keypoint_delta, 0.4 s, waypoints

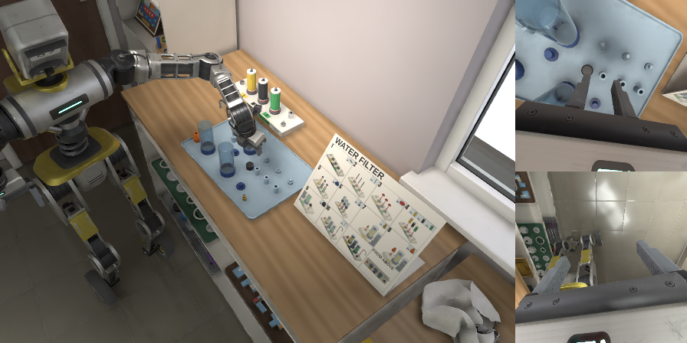R -608 813 582, 0 100 0, -67 0 -74, 110. L -10 980 989, 19 96 22, 75 0 -67, 35. Base. Camera 1111, 0 74 67, 100 0 0

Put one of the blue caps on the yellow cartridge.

R500500500 L447577420513494522498495518 B500500500
